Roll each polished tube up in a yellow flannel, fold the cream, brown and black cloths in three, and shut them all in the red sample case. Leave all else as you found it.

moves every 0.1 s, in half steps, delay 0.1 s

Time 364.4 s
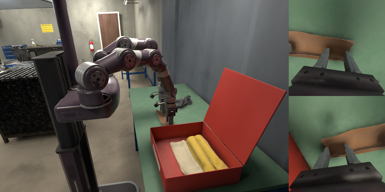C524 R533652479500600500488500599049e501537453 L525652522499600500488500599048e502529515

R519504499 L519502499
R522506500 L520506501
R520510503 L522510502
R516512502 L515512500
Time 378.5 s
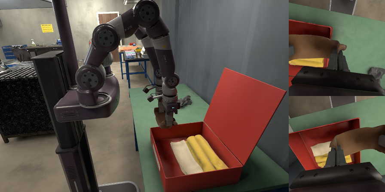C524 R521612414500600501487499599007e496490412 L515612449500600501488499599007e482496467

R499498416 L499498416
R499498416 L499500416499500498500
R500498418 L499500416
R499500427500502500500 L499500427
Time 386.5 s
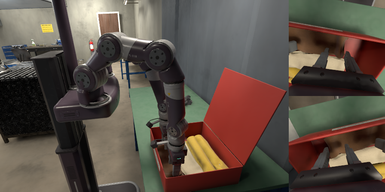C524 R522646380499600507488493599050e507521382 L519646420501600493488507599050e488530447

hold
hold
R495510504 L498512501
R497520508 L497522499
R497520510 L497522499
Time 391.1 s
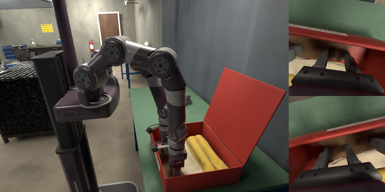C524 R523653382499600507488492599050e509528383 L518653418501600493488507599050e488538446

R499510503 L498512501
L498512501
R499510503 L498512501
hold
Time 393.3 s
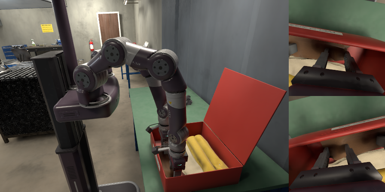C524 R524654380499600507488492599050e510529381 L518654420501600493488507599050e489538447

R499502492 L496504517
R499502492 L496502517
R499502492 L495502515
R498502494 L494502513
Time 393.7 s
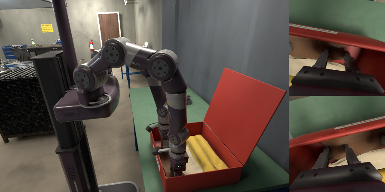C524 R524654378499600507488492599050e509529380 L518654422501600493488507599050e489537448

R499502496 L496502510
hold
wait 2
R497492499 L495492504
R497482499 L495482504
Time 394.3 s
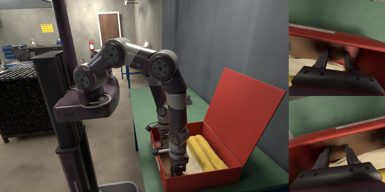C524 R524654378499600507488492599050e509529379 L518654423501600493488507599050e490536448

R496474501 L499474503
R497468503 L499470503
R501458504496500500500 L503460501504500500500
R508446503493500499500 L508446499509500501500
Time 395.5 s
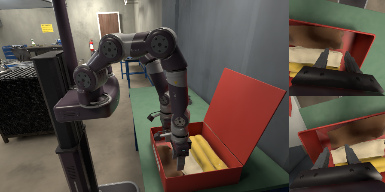C524 R526637378500600501488499599050e509512383 L520637423500600500488500599050e488523448

R503456507 L504456509
R504446509 L504446511
R503446512500498500500 L506446515500502500500
R511454528500488500500 L514454531500512500500
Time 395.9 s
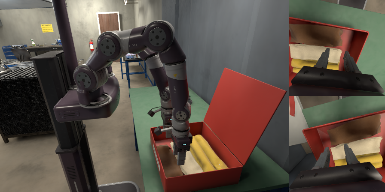C524 R527629379500600500488500599046e506506385 L521629425500600500488500599046e487517450

R521464548500478500500 L524464549500522500500
R527470558500472500500 L527470558500528500500
R527472556500472500500 L525472557500526500500
R515482537500482500500 L514482535500516500500
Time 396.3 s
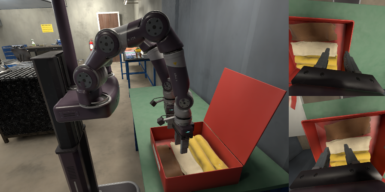C524 R531621387500600500475500597046e504500392 L526621433500600500501500600046e488510457

R503492514 L503492514
L496498501
L496498500503500501500
hold
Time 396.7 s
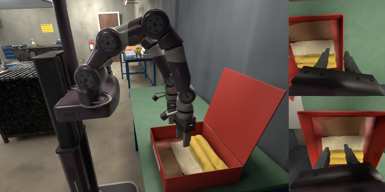C524 R533619392500600500467500594046e504499395 L528619438500600500508500600046e489508460

L499500503500500500500
hold
hold
B500502500
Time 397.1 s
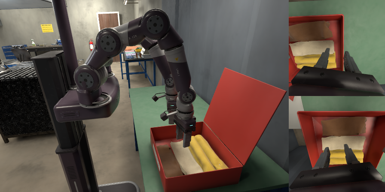C524 R533619392500600500467500594046e504499395 L528619438500600500509500600046e489509460

B501508500
B503516500
R499496507500500500500 B505525500
B506533500
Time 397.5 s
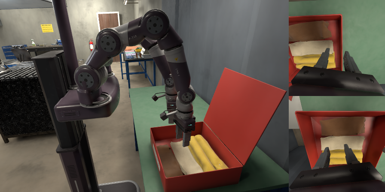C524 R533619394500600500467500595046e504499399 L528619440500600501509499600046e489509463

B507541500
B508548501
B509554501
R496498501 B510559500
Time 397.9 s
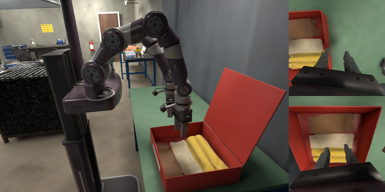C524 R534619411500600500467499594046e505499415 L529619458500600500508500600046e490508480

B510564500
B511568501
B512570501
B512572500
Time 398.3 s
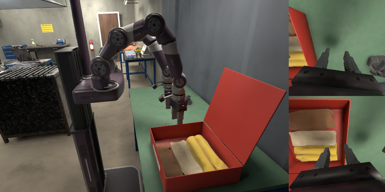C524 R535619438500600501467499594046e506499442 L529619484500600501508499600046e491509506

L498498501 B512572500
B512572500
B512570501
B511567501
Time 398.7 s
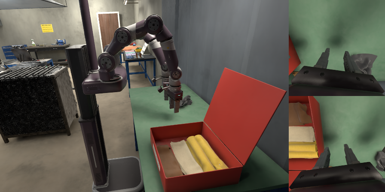C524 R536619469500600500467500594046e507499473 L530619515500600500508500600046e492509537

B511563501
B510558500
B509552500
B507546500
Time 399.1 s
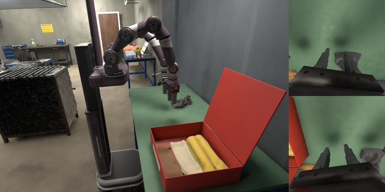C524 R537619497500600500467500594046e508499500 L531619543500600500508500600046e493509564

B506538500
B505530500
B504522501
B503514500
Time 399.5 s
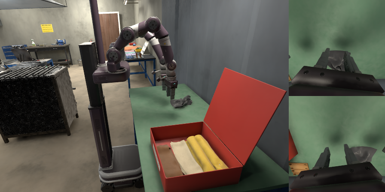C524 R538619514500600500467500594046e509499517 L532619560500600500508500600046e493508581

hold
hold
hold
hold
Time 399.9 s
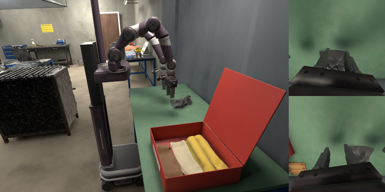C524 R538619517500600500467500594046e509499520 L532619563500600500508500600046e493509585

hold
hold
R491498506500486500500 L506506509500516500500
R485498506500472500500 L512512513500532500500
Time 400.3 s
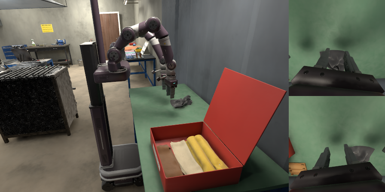C524 R538619517500600500467500594046e509499520 L532619563500600500508500600046e494509585

R483498507500466500500 L514516514500538500500
R483498507499466498500 L514516514498538501500
R483498507499466498500 L515516516498538501500
R482498509500466500500 L515516516499538498500
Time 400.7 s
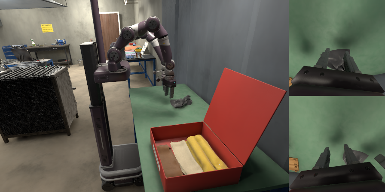C524 R535619518500600500447500585046e508498521 L535623565499600500533500595046e496512586

R484498509500466500500 L513518516499538498500
R483498507500468500500 L514516514499538498500
R483498507500468500500 L515516516500538500500
R484498509500466500500 L515516516500538500500
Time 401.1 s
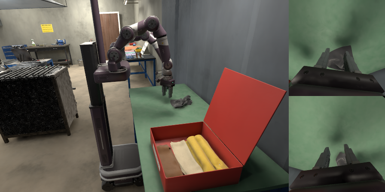C524 R532619519500600500428500569046e507497522 L539627568500600500558500582046e499516587

R482498509500466500500 L515516516500538500500
R481498507500468500500 L514516514497538499500
R481498507500470500500 L511520511498536501500
R482500509500470500500 L512524508500534500500
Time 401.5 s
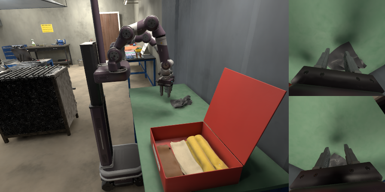C524 R529619520500600500413500550046e506496523 L542630571500600500578500562046e501520589

R481502512500472500500 L511526506500534500500
R481502512500472500500 L512526504499534498500
R481502512500472500500 L512526504499534498500
R478502511500472500500 L510526504500534500500
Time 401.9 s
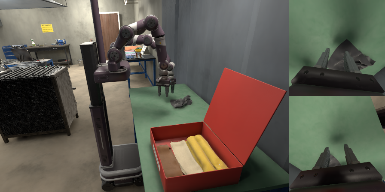C524 R526620522500600500405500530046e506496524 L545636572499600500591501541046e503527590

R478502511500474500500 L511526506500532500500
R480502510500474500500 L511526506499532498500
R481502512500472500500 L510526504497534499500
R481502512500472500500 L512526504498534501500
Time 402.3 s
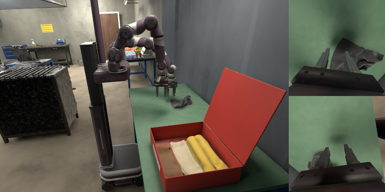C524 R522621524500600500401500510046e505496525 L548642573499600500598501517046e505533590

R481502512500472500500 L512526504500534500500
R480502510500476500500 L510524504499532498500
R488500507500484500500 L506514504499520498500
hold
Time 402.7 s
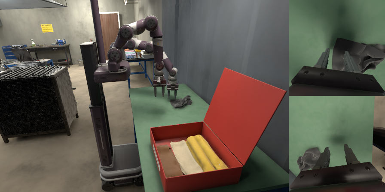C524 R518622526500600500400500491046e505496527 L551648573498600500600502492046e506541591

hold
hold
L497518503
L497538508
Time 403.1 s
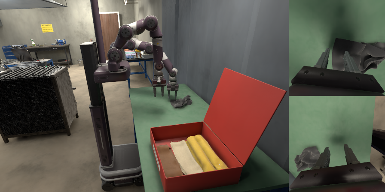C524 R518622527500600500401500488046e505496527 L551648574499600500599501489046e506542591

L497536508
L497520503
L498510501
L498508501
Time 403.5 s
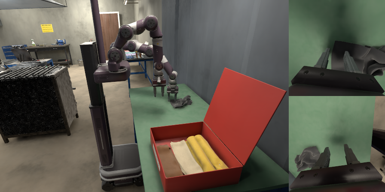C524 R518622527500600500401500488046e505496527 L551655574499600500599501489046e506548591

L496506501
hold
hold
L496506501501500502497
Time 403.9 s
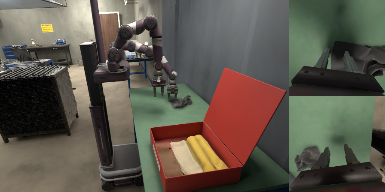C524 R518622527500600500401500488046e505496527 L551655574500600500599500490046e506549591

R498498501
L494506502499500503497
hold
L493506503501500502497
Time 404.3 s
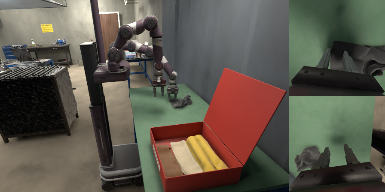C524 R518622527500600500401500488046e505496527 L552656574500600500599500490040e506549591

hold
L493506503501500502497
hold
L491506504500500504497
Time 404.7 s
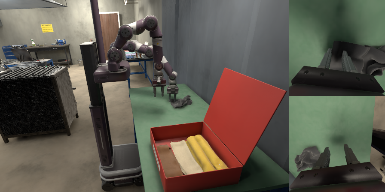C524 R518622527500600500401500488046e505496527 L552656574501600500599499490034e506549591

hold
L491506504501500502497
L493506503501500502500
L493506503501500504497
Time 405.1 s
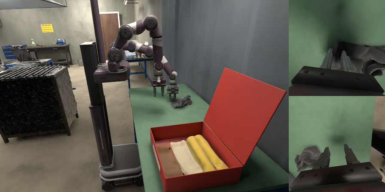C524 R518622527500600500401500488046e505496527 L552656574500600500599500490029e506549591

hold
L491506504499500503497
hold
L491506504501500502497
